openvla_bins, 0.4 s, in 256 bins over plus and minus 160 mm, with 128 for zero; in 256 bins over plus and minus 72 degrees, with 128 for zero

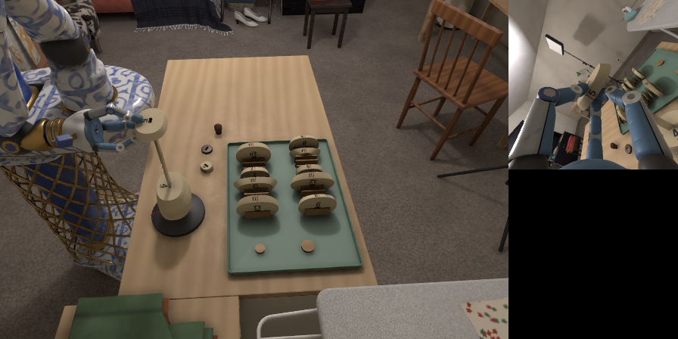R -240 -92 706, 99 -10 2, 5 66 75, 8, tips 0 -16 145, 5 9 141, -5 8 142. Base. Camera 803, 0 -66 -75

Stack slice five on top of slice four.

128 131 132 128 128 128 19 128 128 128 128 128 128 128 128 128 128 128 128
